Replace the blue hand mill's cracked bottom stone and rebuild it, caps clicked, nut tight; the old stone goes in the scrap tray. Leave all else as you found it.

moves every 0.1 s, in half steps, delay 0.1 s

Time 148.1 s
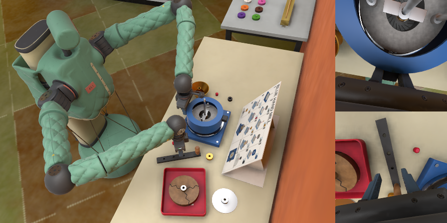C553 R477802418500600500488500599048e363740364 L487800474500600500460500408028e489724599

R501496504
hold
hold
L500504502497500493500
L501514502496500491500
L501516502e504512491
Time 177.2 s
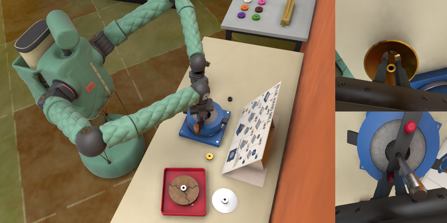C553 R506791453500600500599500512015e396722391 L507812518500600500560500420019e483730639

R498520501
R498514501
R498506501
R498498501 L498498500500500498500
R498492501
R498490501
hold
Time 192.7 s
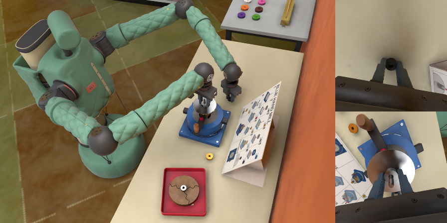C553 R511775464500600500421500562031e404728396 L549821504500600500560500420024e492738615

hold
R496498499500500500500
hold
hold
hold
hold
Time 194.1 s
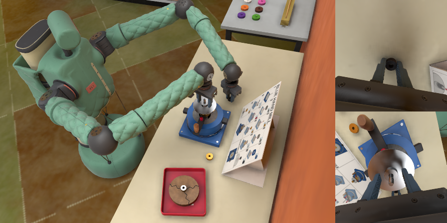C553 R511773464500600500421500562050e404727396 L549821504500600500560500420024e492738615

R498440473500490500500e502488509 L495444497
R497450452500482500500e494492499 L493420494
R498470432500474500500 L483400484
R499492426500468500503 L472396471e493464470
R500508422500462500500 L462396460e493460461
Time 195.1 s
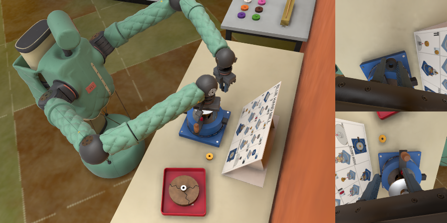C553 R512766436500600500402500518053e396731387 L536780490501600500560500420024e486719608

R500550447500460500500e501540486 L437426436e489470436
R499552451500460500500 L434430431e486468431
R500556459500462500500 L434436433e488474431
R500562465500462500500 L434446433e490480432
R501566469500462498500 L445466446
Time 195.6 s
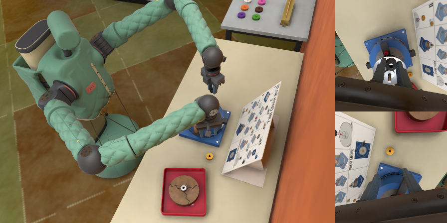C553 R512780422500600500401500483053e392739381 L520762473501600500560500420024e481709595

R499568477499462498500 L462490462
R499574485498460500500 L478510480
R500578490500462500500e509548496 L489520493
R499582494500470500500 L498516501
R499576498500478500500
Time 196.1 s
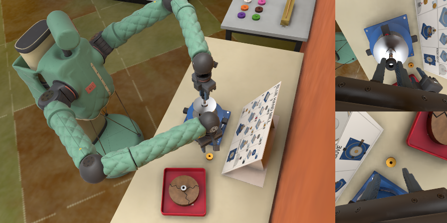C553 R512800415500600500414500450053e391750377 L511761464501600500560500420024e480707587

R498564501500486500500
R498542501 L497496503
R500518502
hold
R499496504
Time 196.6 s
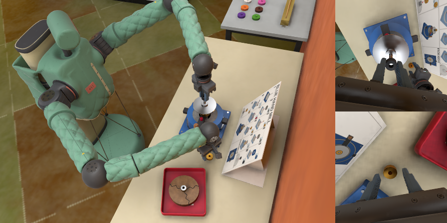C553 R512815414500600500420500440053e391758375 L510762463500600500560500420024e480707587

hold
hold
hold
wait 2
R501496504 L501498506
R501496506
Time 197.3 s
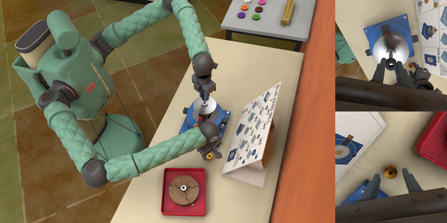C553 R512814415500600500420500441053e391758375 L511762464500600500560500420024e480707587

R501496506
L499496504
hold
hold
L497504503
L497512503
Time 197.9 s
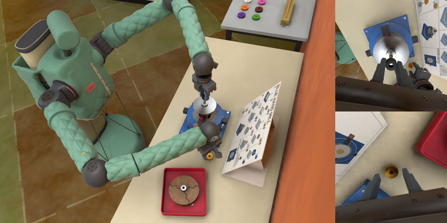C553 R512814415500600500420500441053e391758376 L511762464500600500560500420024e481707588

L500516502
L500512502
hold
hold
hold
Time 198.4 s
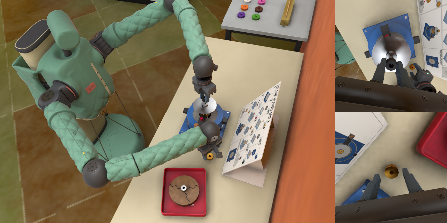C553 R512814415500600500420500441053e391758376 L511765464500600500560500420024e481709588

R498494501498504500500e510502509 L500506502
R500494502498510500500e512500509 L500518502e505516487
R500496502500518500500 L499524504
R499498504500526500500 L499522504
R498498501500532500500 L500522502
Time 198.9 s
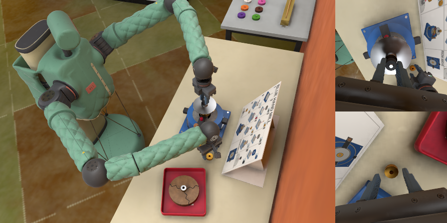C553 R512814415500600500414500449053e391757376 L511769464500600500560500420024e481709588

R500498502500536500500 L498514501
R500498502500538500500e512504509 L497506503
R499498504500536500500
R499496504500530500500
R500502502500524500500
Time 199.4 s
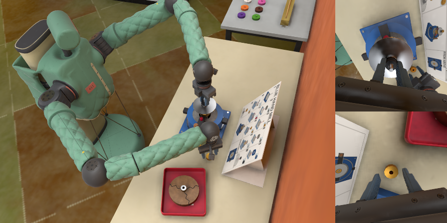C553 R512815415500600500402500478053e391756376 L511772464501600500560499420024e482711588

R500510502500514500500
R498520501500506500500
R498524501
R500522502
hold
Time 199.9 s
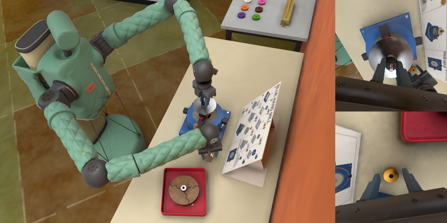C553 R512819415500600500401500487053e391758376 L511772464501600500560500420024e482711588

R499502504
hold
R498498501500500500460
R498496501500502500460
R500496502500502500460e510500509
R500496502498500500465e512502509
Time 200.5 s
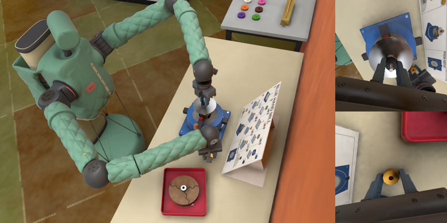C553 R512821415500600500401500488036e391760376 L511772464501600500560500420024e482711588

Re514506510
hold
hold
hold
L499498504
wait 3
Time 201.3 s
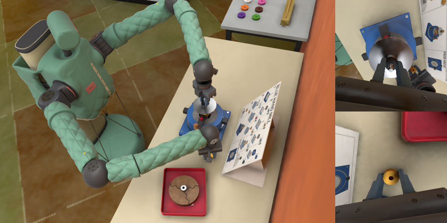C553 R512821415500600500401500488035e392759376 L511772464500600500560500420024e482711588

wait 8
R500482502 L499498504500500500520
R499466504500498500500
R499442506500492500500
R498424508500486500500 L497496503
R499418514500476500500e515472516 L498486501
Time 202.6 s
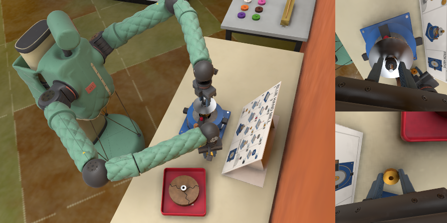C553 R512815415500600500401500485035e391756376 L511772464500600500560500420044e482711589

R497426520500466500500e518472519 L498474501
R498434524500460500500 L499454506
R496444526500460500500 L499440514
R497446528500460500500 L502438535
R497448530500462500500 L503450558e497490538
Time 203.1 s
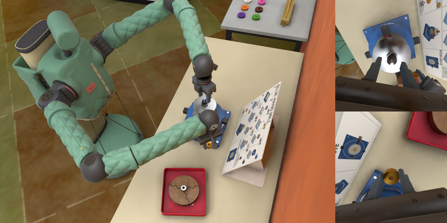C553 R512797420500600500410500457035e392749378 L511763465500600500560500420044e481708589

R498450534500460500500 L506462588e497494565
R498452536498460500500 L507474602e499504580
R498452536498460500500 L509484611e500514588
R499452537500460500500 L509490611e498518586
R497456538500460500500 L508496613e496522587
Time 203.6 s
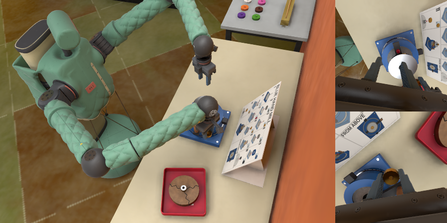C553 R512785428501600499431500427035e395744381 L513755487501600500560499420044e479705610

R497456540500460500500 L508498613e493524589
R497456540500460500500 L507498609e492526584
R497456540500460500500 L507498611e488526584
R497458540500462500500 L507498609e485528581
R497458540500460500500 L507498609e483532580
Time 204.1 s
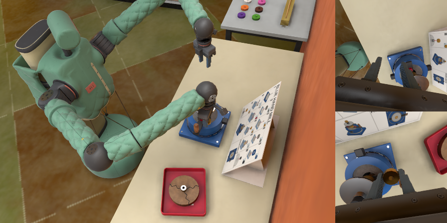C553 R512774439500600500462500407035e398739385 L516755516501600500560499420044e475710636

R497460540500460500500 L507498609e481532578
R495464540500462500500 L506496604e481532572
R494464544500460500500 L506492596e481530563
R495462546500460500500 L503490583e482526551
R496460552500462500500 L502490560e488518532
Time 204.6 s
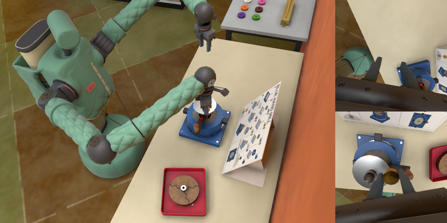C553 R511765450501600499498499400035e402735390 L519755544500600500560499420044e468717660

R495466556500468500500 L500492533
R494478550502478500500 L499494514
R496494542502486500500
R496512524e515508514
R496520509 L497496497
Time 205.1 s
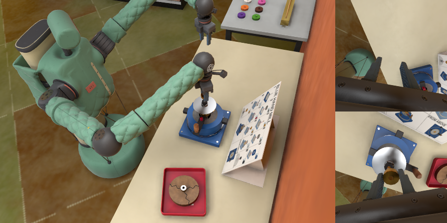C553 R511759463500600500523500403035e407733396 L520754554500600500560500420044e465720666

R496512501500500498500
hold
hold
hold
hold
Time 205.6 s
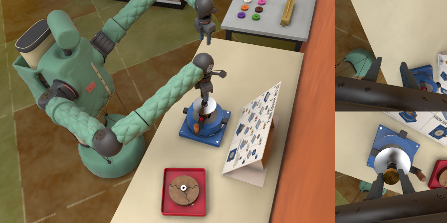C553 R511762465501600500524500403035e407734396 L519754554500600500560500420044e465720666

R497496497
R495496495 L497496495
R495496495 L495496495
hold
hold
R498504500
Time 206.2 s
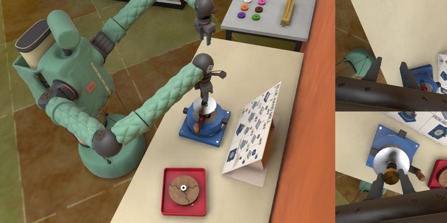C553 R511762464501600500524500403035e407734396 L519754553500600500560500420044e465719666

R498512500
R497516497
R497512497
hold
hold
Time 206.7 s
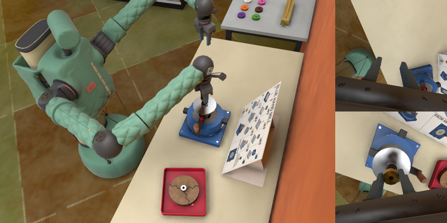C553 R511765464501600500524500403035e407736395 L519754553500600500560500420044e465719666

hold
hold
R498504500
R498510500
hold
hold
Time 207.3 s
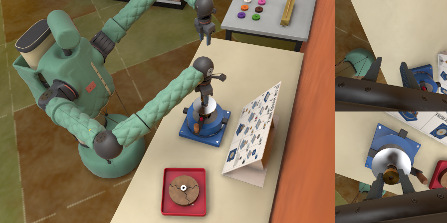C553 R511767464501600500524500403035e407737395 L519754553500600500560500420044e465719666

hold
R496500499500546500500e510498511
R496500499500592500500
R496500499500614500500e502486509
R496500499500612500500
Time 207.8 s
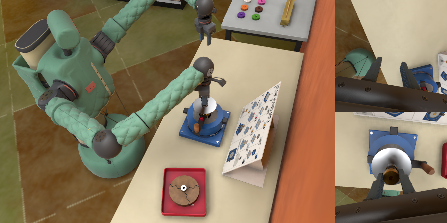C553 R511767464501600500482500402035e407735395 L519754553500600500560500420044e465719666

R498500500500616500500e504484511
R498500500500614500500
R498500500500614500500e503482513
R498500500500616498500
R498500500500616498500e502484511
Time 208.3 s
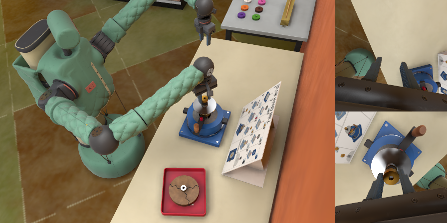C553 R511767464500600499403500476035e405728396 L519754553500600500560500420044e465719666

R496500499500614498500e504484511
R498500500500616498500e501482513
R498500500500616498500e503482513
R498500500500614498500e503482513
R498500500500614498500e503480515
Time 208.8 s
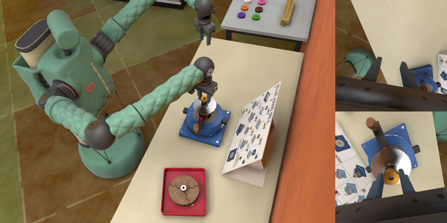C553 R511767464500600499423500564035e403722398 L519754553500600500560500420044e465720666

R498500500500612498500
R498500500500612498500e502480517
R498500500500614498500
R498500500500616498500e502474519
R498500500500616500500
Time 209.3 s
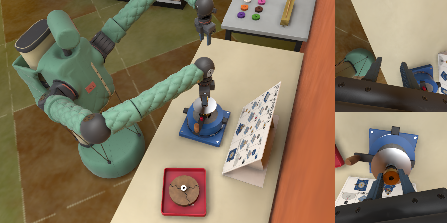C553 R511767464500600500516500599035e401715400 L519754553500600500560500420044e465720666

R498500500500614500500e503472523
R498500500500616500500
R498500500498614500500e502470527
R496500499500614500500
R498500500500616500500e501468531
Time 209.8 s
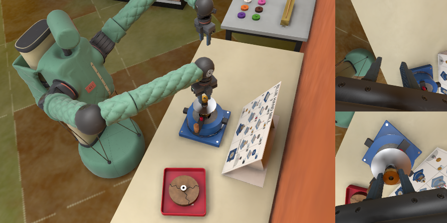C553 R511767464500600500593500536035e398705405 L519754553500600500560500420044e465719666

R496500499498616500500
R498500500498606500511e504470536
R498500500500570500500
hold
R496500499500504500500
